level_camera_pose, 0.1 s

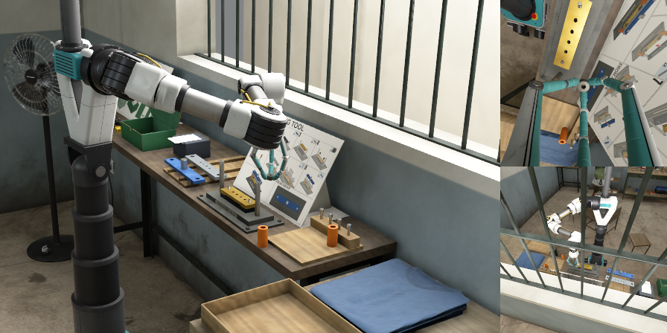R 73 778 2083, 0 100 0, 92 0 40, 20, tips 0 -16 198, 14 8 199, -14 8 199. Base. Camera 916, 0 34 94, 100 -1 0
R518695771500600500592500540020t500500500i500500500m500500500 B500500500

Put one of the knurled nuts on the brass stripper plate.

R505693781500600500588500548005t500515495i482490493m519488492
